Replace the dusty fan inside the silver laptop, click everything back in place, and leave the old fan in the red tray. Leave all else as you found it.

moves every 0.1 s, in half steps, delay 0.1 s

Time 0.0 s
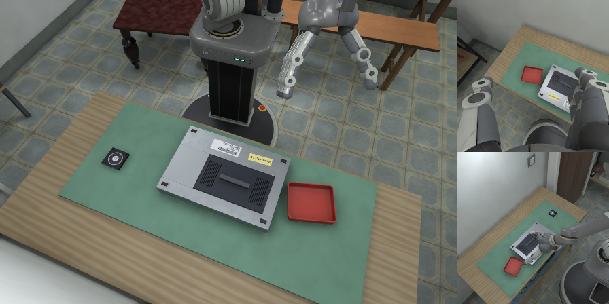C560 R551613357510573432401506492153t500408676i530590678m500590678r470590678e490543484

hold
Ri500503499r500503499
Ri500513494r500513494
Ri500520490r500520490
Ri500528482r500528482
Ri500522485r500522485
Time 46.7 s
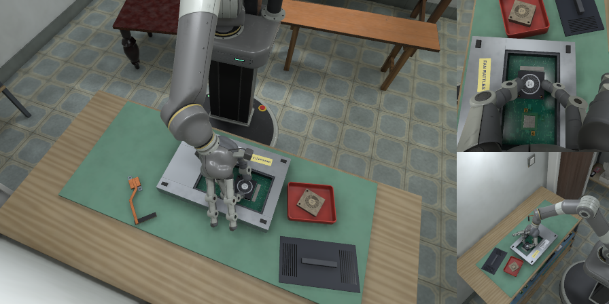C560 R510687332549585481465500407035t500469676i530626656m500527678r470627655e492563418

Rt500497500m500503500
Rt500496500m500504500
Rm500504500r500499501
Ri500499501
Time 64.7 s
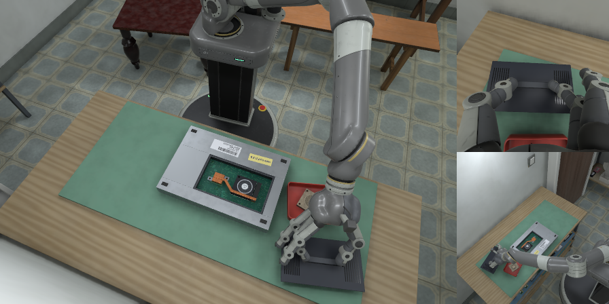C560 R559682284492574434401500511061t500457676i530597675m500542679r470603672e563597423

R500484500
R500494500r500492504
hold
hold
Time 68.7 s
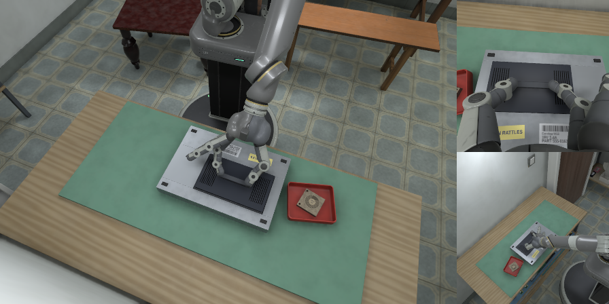C560 R505681337475574438407499536061t500457676i530627655m500542679r470627655e543561449

hold
R502502499
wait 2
R499510498
R499516496
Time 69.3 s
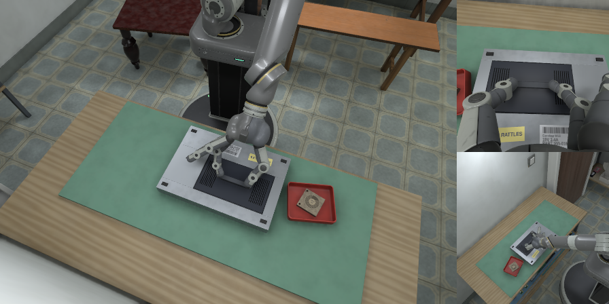C560 R505682337475574438407499536061t500457676i530627655m500542679r470627655e542561447

R498524494
R498530492
R497532490
R497534490
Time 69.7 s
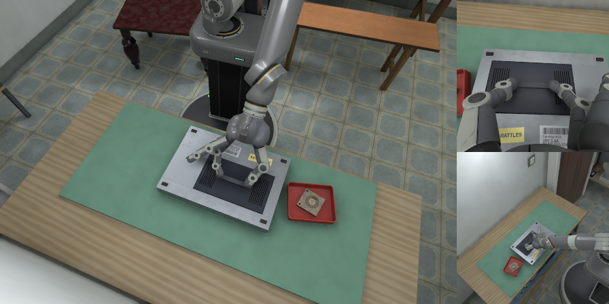C560 R505682337475573437407500536062t500458676i530627655m500543678r470627655e541560446

hold
R497532490
R498522492
R499510496
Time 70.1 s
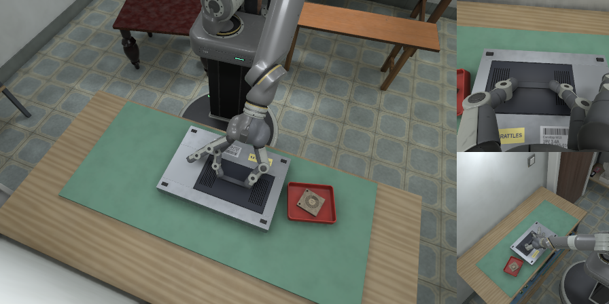C560 R505682337475573436407499536062t500458676i530627655m500543678r470627655e541561445

R499504498
R500498500
R501494502
hold
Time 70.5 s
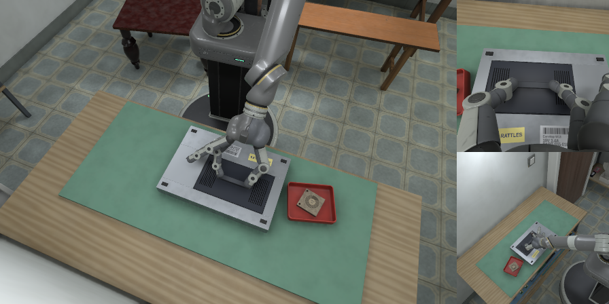C560 R505682337475574438407499536062t500458676i530627655m500543678r470627655e542561447

R501492502
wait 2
Rt500526493m500457486
Rt500509498m500485497
R501494502t500499500m500501500
Rt500498500m500502500
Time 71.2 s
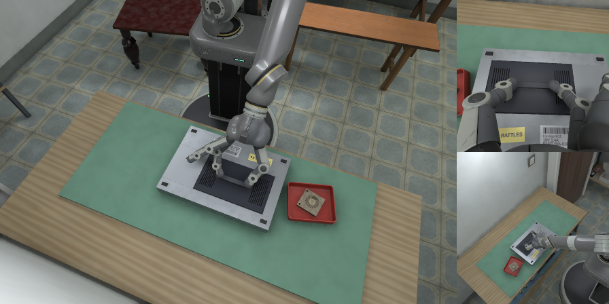C560 R506682337475574438407499536062t500458676i530627655m500543679r470627655e543561447

Rt500496500m500504500
Rt500494500m500504500
Ri500499501m500502500r500499501
hold
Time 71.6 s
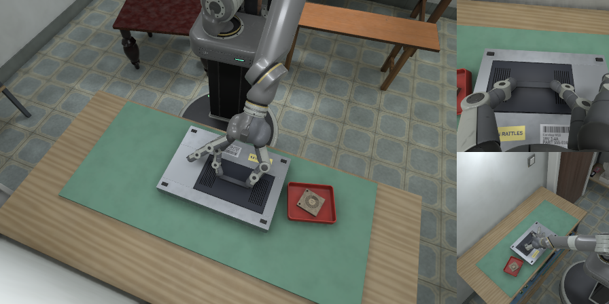C560 R506681337475574438407499536069t500454676i530627655m500546679r470627655e542561448

Rr500498501
Ri500499501r500499501
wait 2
R500478500t500491500m500508499
R500454500t500485500m500514499
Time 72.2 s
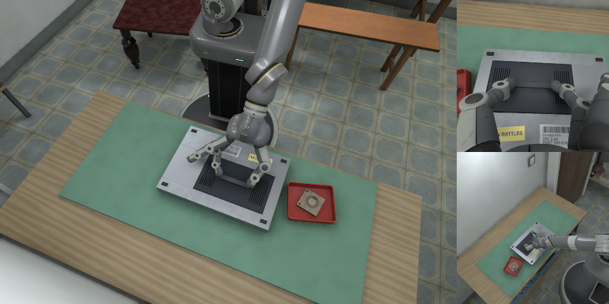C560 R506681337475574438407499536071t500452675i530625657m500546679r470625656e542561448

R501430502
R500412500
R500404500
R500408500
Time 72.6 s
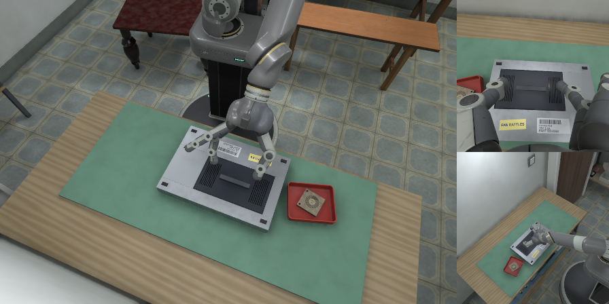C560 R506664337476574438407499536098t500439676i530625657m500559678r470625657e547561458

R499428498
R498452499
R499476498
hold
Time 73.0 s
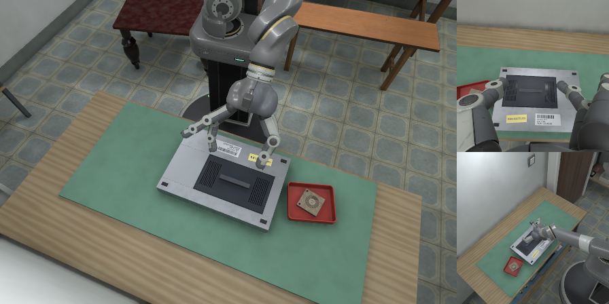C560 R505650337475574438407499536099t500438676i530625657m500560678r470625657e551562467

R500500500
hold
hold
hold
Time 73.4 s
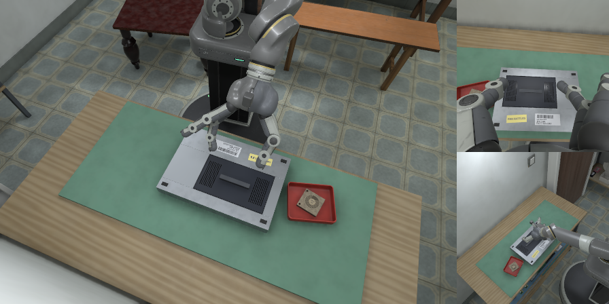C560 R506650337475574438407499536099t500438676i530625657m500560678r470625657e551562467

hold
hold
hold
hold
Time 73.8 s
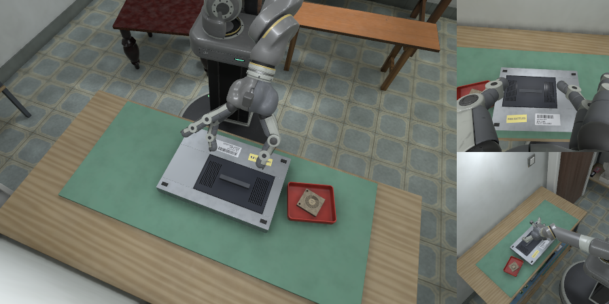C560 R506650337475574438407499536099t500438676i530625657m500560678r470625657e551562467

done
